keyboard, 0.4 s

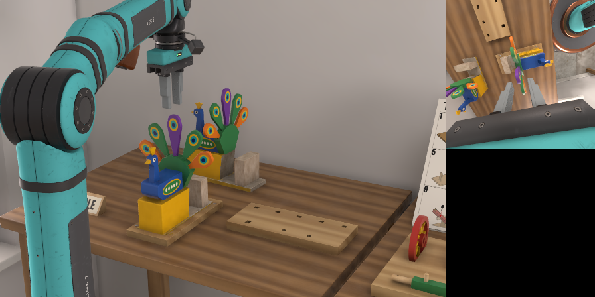R -120 452 1585, 0 100 0, -52 0 -86, 30. Base. Camera 745, -1 34 94, 100 1 0

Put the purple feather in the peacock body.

> a14 r28 s50
